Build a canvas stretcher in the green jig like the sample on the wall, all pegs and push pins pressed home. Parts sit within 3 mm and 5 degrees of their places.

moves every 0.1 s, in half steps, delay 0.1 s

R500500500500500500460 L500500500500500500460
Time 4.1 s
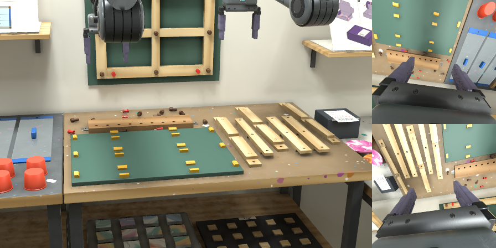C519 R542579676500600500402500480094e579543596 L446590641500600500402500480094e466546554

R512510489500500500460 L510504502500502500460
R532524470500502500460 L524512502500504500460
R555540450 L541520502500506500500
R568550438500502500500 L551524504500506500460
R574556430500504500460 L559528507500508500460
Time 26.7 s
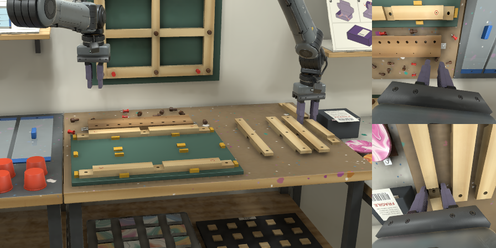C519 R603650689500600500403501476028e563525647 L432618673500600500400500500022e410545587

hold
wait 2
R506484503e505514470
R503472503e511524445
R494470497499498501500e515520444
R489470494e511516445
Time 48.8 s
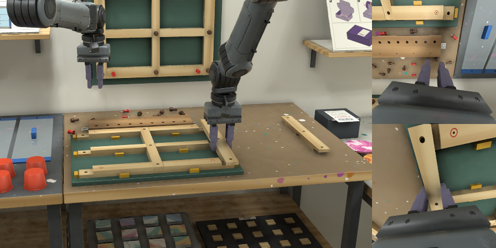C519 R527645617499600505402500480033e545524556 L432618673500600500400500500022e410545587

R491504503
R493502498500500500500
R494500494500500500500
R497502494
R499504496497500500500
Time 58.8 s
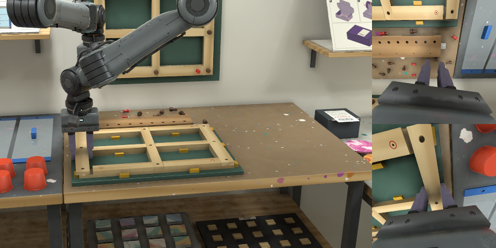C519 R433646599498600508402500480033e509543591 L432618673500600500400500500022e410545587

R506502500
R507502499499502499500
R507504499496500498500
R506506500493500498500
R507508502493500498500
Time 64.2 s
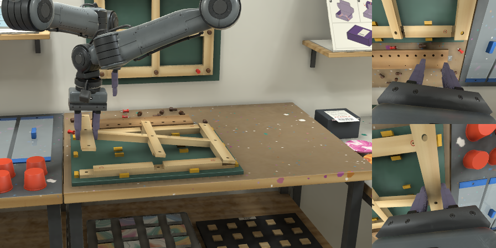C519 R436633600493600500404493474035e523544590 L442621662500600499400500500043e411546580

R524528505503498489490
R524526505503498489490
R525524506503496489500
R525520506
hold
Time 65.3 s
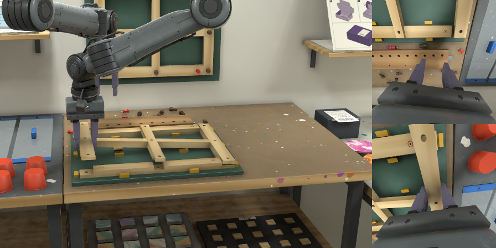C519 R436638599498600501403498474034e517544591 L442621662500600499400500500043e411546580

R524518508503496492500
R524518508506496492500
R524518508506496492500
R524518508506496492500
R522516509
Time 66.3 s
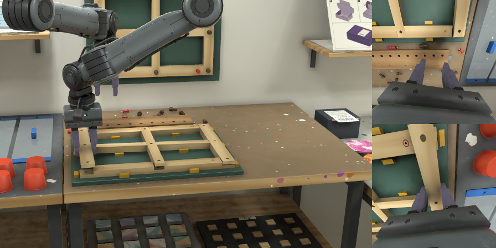C519 R436643599501600504403502475034e512544592 L442621662500600499400500500043e411546580

hold
R525510509503498494500
R525514509502500493500
R522514509502502496500
R522512509502504496500
R522510509503504497500
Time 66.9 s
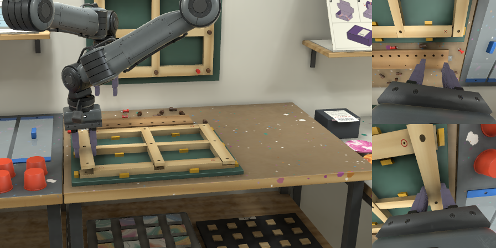C519 R436644599502600504403503476034e511544592 L442621662500600499400500500043e411546580

R520510509500506497500
hold
hold
hold
R518506508502504496500
R515506507500506497500
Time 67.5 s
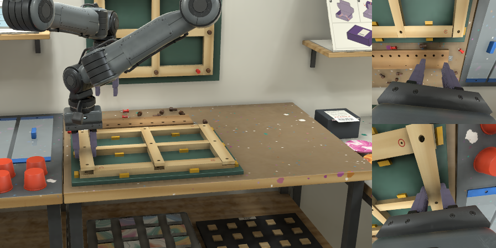C519 R436645599501600504403502478033e511544591 L442621662500600499400500500043e411546580

R515504507500508497500
hold
R515504507
hold
hold
R511504506
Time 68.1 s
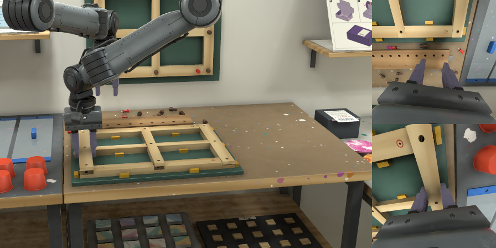C519 R435645600500600504402501480033e511544591 L442621662500600499400500500043e411546580

R507504504
R504504504
R500502503
hold
hold
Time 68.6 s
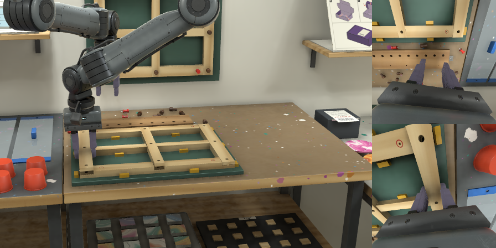C519 R435645600501600505402502480033e509543591 L443621662500600499400500500043e411546580

hold
hold
R498504504499502501500
R497504503500502503500
R499504501
R499506501501500501500
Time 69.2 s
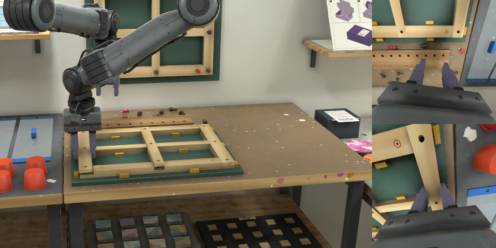C519 R435646600500600506402501481033e509543591 L443621662500600499400500500043e411546580

R501506501501500501500
R501504501501502501500
hold
hold
R501502501500500500500
R503500500499500499500
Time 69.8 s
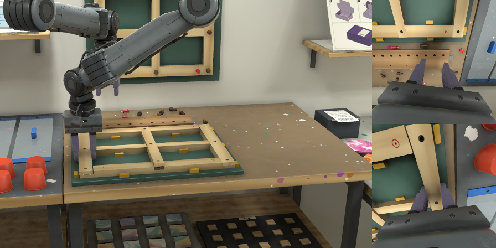C519 R435647600499600507402500481033e509543590 L443621662500600499400500500043e411546580

R504500502499498499500
R504502502
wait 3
R503502500499500499519
hold
hold
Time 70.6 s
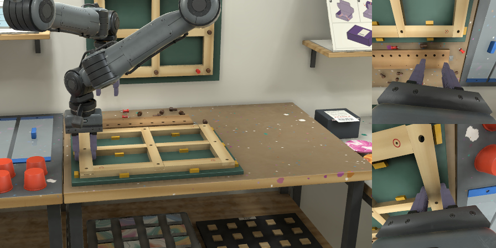C519 R435647600499600507402500480033e510543591 L443621662500600499400500500043e411546580

hold
hold
hold
R500484500
R500458500
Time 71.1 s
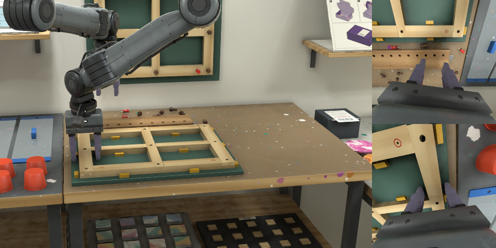C519 R436647600499600506402501480052e510543591 L443621662500600499400500500043e411546580

R520448509
R556454524e580508517
R587470536497500500500e601504517
R604488542
R609498545499500499500
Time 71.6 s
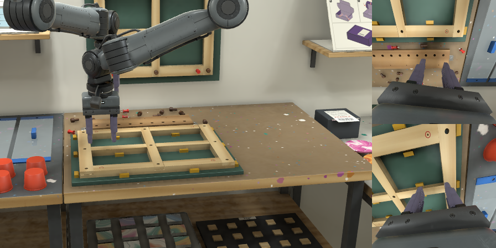C519 R449635605499600505402500480052e526545593 L443621662500600500400500500043e411546580

R611500546499500499500
R608500546497502500500
R609500545
R609500545499500499500
R608500546499500499500
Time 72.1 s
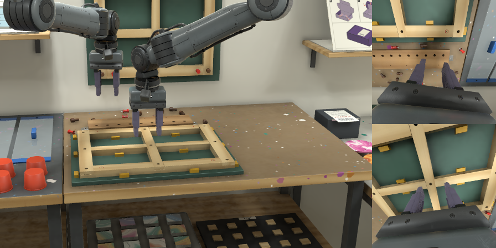C519 R479635617499600503402500481052e551539587 L443621662500600499400500500043e411546580

R608500546497500500500
R609502545497500500500
R609502545497502497500
R608500546e516482479
R592506539497500500500e510488490
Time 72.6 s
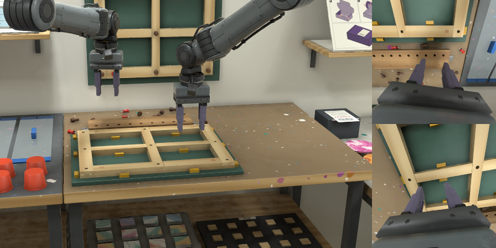C519 R509635629500600500402500481052e561530577 L443621662500600499400500500043e411546580

R569516529
R538518516
R515510507
hold
hold
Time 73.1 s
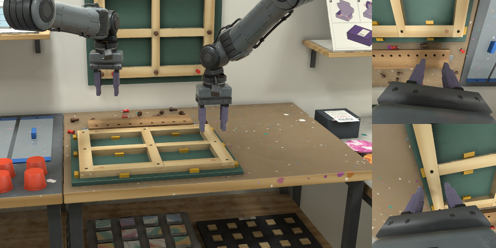C519 R522638635500600499402500481052e563529576 L443621662500600500400500500043e411545580

hold
hold
hold
R497500500
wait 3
R496518498
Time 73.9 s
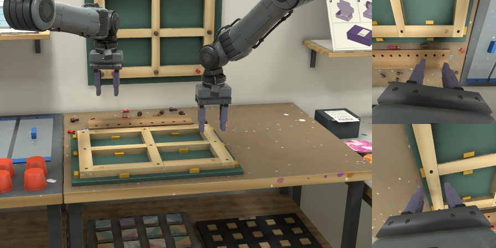C519 R522638635500600499402500481052e563529577 L443621662500600500400500500043e411545581

R492536497
R490538498503500500500
R493530498
R494516500
R494504500
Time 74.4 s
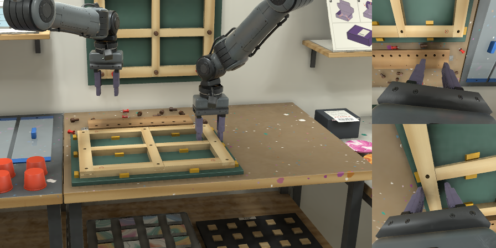C519 R520646634500600500402500481052e561531580 L443621662500600499400500500043e411545581

R493500498
R494500497
hold
hold
R503496500
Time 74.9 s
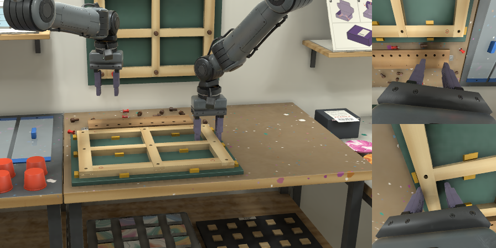C519 R519646634500600500402500481053e560532580 L443621662500600500400500500043e411545581

R507490502
R508474503
R507460502
R504454502
R504460499
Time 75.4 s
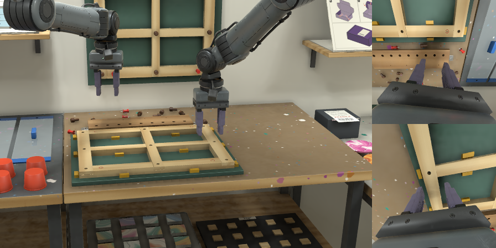C519 R520640634500600500402500481052e562530578 L443621662500600500400500500043e411545580

R503476500
R500492500
hold
hold
R485498517500484500470 L491500473500500500483
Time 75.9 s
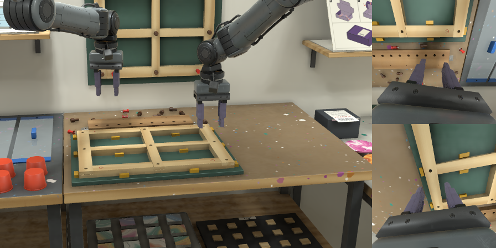C519 R521635634500600500402500481052e563528575 L443621662500600499400500500043e411545580

R469496535500468500500 L479500443
R451494550499456499500 L468502417
R439492561499446499500 L464502404
R436490569499440501500 L461504396
R436490569499438501500 L460502394
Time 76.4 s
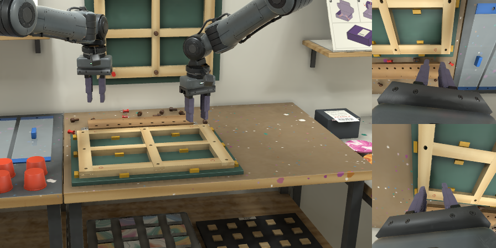C519 R509634647501600500416501446033e562534587 L436621643500600500400500500026e404546564

R435490568500438500500 L462502393
R435490571500438500500 L462504393
R435490571500438500500 L463504394
R433490569499438501500 L461504396
R435496568499438501500 L460508394501500501500
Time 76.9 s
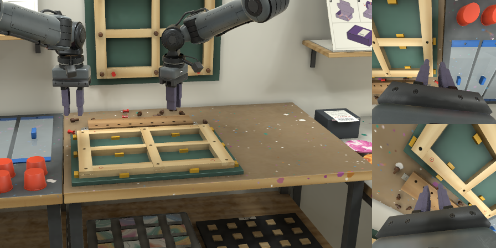C519 R492631666500600500461500408022e551541610 L425622614500600500400500500026e394538537

R440504565500442500500 L463514400
R455514548500458500500 L471522423500500500500
R474520531500474500500 L483528450
R490514512 L495520474
R496504504500498500500
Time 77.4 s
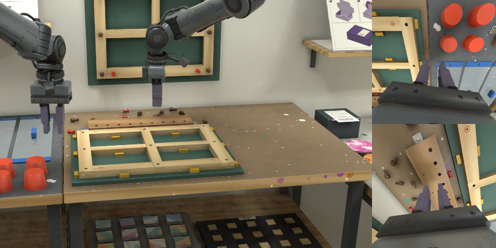C519 R480634679500600500501500400022e539541630 L417627593500600500400500500026e389527520

L500500500
hold
R501500499 B500499501
B503492511
B509480528
B515467545
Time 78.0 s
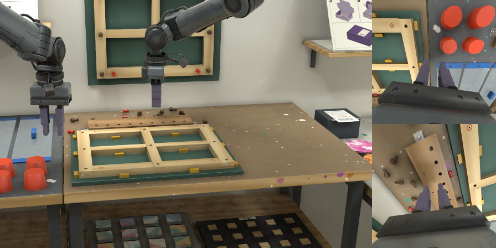C519 R479634680500600500502500400022e539541632 L417627593500600500400500498026e391526520

B518461553
B518463552
B514471541
B507484522
hold
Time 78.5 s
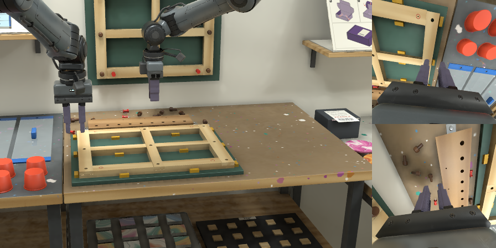C519 R476634696501600500519500402022e543541658 L431627599500600500402500481026e417526521

hold
hold
hold
hold
hold
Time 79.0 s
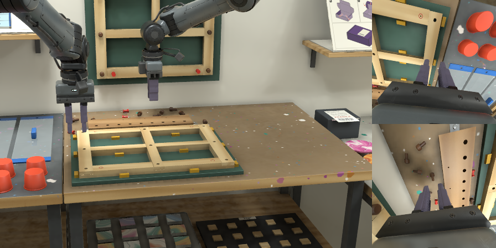C519 R476634696500600500520500402022e543541660 L431627599500600500402500480026e418526522

R499524501
R499550501
R497558500500502500500
R497554503
R500546503
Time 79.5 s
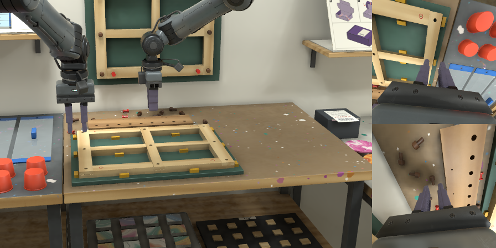C519 R475644696501600500519499402022e540541662 L431627599500600500402500480026e419526522

R501534501501500501478
R501520499
R500506500
hold
hold
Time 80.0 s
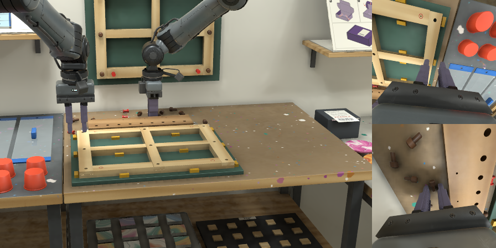C519 R475650696500600500519500402022e536541663 L431627599500600500402500480026e419526522

hold
hold
hold
hold
hold
R499470499500504500500 L514500520510494493500
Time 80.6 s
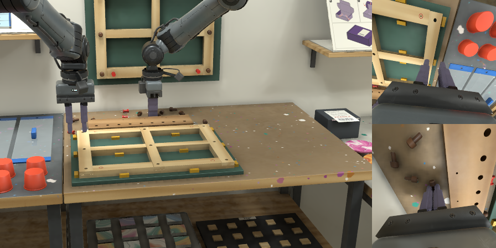C519 R476650696500600500519500402007e537541663 L431627599500600500402500480026e419526522

R497442494500512500500 L529498542523486486500
R499440482499542499500 L542498562533476477500
R492450466497574500500 L548496573540472467500
R488460459496590501500 L550494579543470461500
R490468457496592501500 L549492580545470460500e535512522
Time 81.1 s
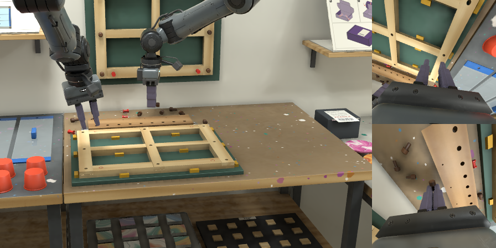C519 R474638692500600499488499401007e542543654 L440627611515596524408522467026e434526522

R491472459496592498500 L546490580543472456500
R490476457496594498500 L541488577542474451500
R488478459496592498500 L532488574539476449500
R490478460496592498500 L527488569538478447500
R488476459494592497500 L517486561538482447500
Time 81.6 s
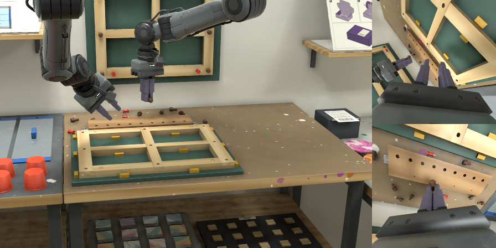C519 R471631681498600496416496446007e540546632 L452624632539567563438570465026e439531530

R487478457494592497500 L509486558537486446500
R484478457496590496500 L506484561535490444500
R481478457496588496500 L507484562532492447500
R474482458494572497500 L510490554522494462500e448528591
R471488464496552498500 L510498537510498482500
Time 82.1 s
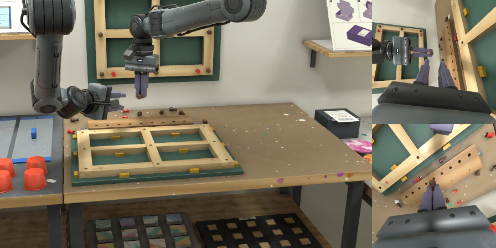C519 R467624669496600494405498530007e538545620 L455620649552517584487598488026e429543553

R481494480497526497500 L508502517503500494500
R493498493499508499500
hold
L499502499500500500500
hold
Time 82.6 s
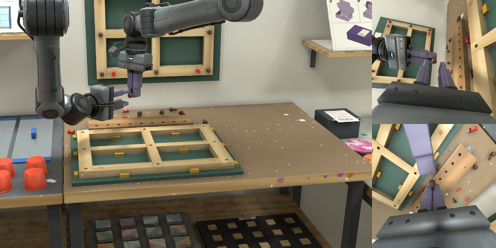C519 R463622664496600493415500552007e536544618 L457620655552509585495600493026e425545561

L500500500
L504500502
L510502513
L516502529
L516502532
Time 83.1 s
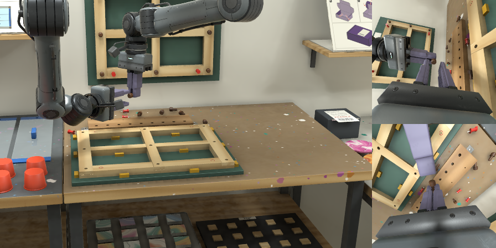C519 R463622664496600493415500552007e536544618 L458620655552509585496600493026e425545563

L514502523500502500474
L508502512
hold
hold
hold
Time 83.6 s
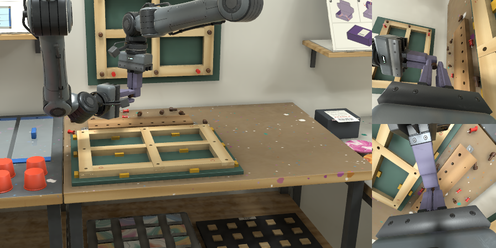C519 R463622665496600493415500552007e536544618 L461620661553508585496600493014e425546568

hold
hold
hold
R500500500500500500514
hold
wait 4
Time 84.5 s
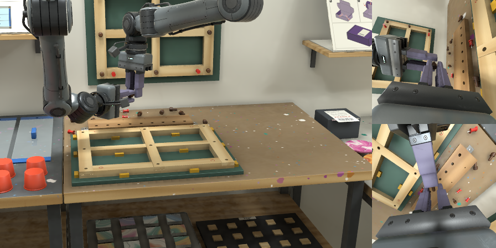C519 R463622664496600493415500552021e536544618 L461620661553509585496600493014e425546567

R501490501 L496500496
R501470501 L490498484
R498472507501486501495 L485500478493500504500
R494494517504462502500 L479506484481500512500
R489512529506438503500 L472512488467500520500
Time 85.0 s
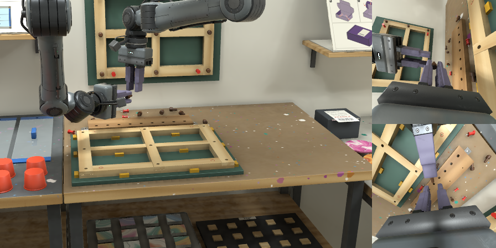C519 R463618666496600493411499545021e538545619 L458620657553513584493599489014e426545563

R486522538506418503500 L461516485454498527500
R485524539506408503500 L452518476445498533500
R483524541506406503500 L450518473443500535500
R482524542506406503500 L447516476443500535500
R483524543504406502500 L448516475443500535500
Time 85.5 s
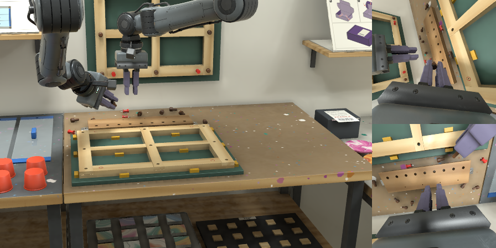C519 R459624676498600496406497466016e534546629 L447625652541563566467578447014e435540546

R485526542504406502500 L448516472443500535500
R483528541504406502500 L448514469443500535500
R483530541504406502500e480488583 L448516469443500533500
R485532542503406500500 L450518471443500533500
R486538538503416500500 L455520473451502530500
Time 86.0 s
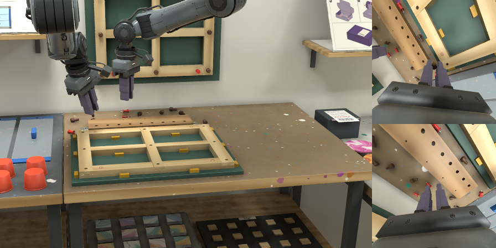C519 R455632687499600499469499405016e529545649 L432629644514596523450527417014e433541548

R488544528501434499500 L467524479466502522500
R494534514501458499500 L481522485478500512500
R497514506500482500500 L493510496
R501504501
hold
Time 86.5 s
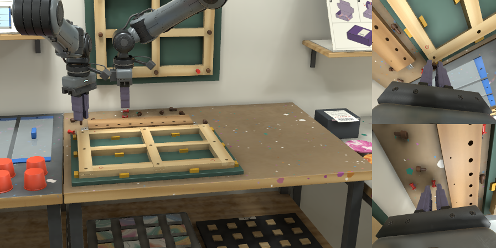C519 R453640693501600500512500401016e522540663 L426633641500600500448500415014e422544557

hold
R514512498500506500500 L503514500
R530528496500510500500 L506526497
R533534497500510500500 L507526499
R523534498501508501500 L503520500
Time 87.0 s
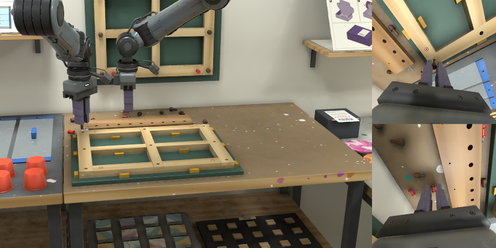C519 R457644692501600500507500400016e524541663 L427637640500600500448500415014e422544558

R511532500 L499516501
R506528500500502500484 L500512500
R499514501 L500508500
hold
hold
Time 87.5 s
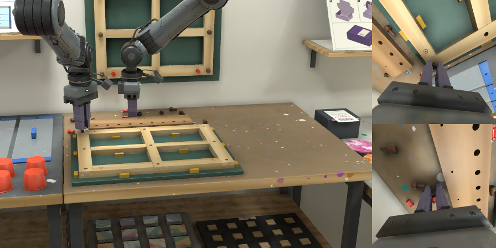C519 R459650692500600500504500400015e523541663 L427640640500600500448500415014e422544559

hold
hold
hold
hold
R500476500 L500506500
R502448496500496500500 L500512500
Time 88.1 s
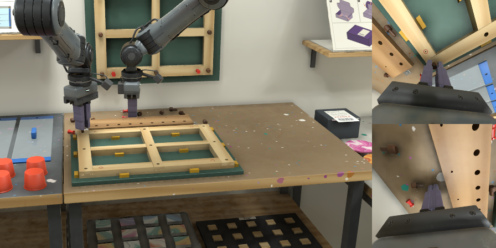C519 R459650692500600500504500400001e523541663 L427640640500600500448500415014e422544559

R510434479499474501500 L499514501
R518430458497450503500 L499514501500500500513
R524436444496432504500
R527444436494422506500 L499506501
R526448431494418506500 L499488501
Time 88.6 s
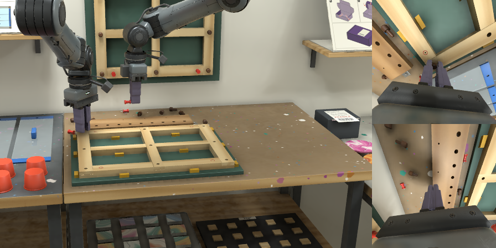C519 R463632682497600498543499410001e537542660 L427642640501600500448500415014e422544560

R520452428494420506500 L501472504
R503464439497438506500 L508476514
R490478452498458504500 L515494524
R491490473499478501500 L512510522
L503520509
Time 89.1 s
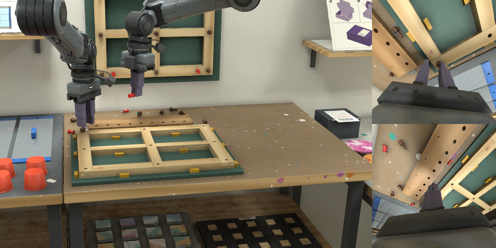C519 R464622667495600493585501447001e544541660 L429639644501600500448500415027e422545561

R499500499 L501524499
L501524499
hold
hold
hold
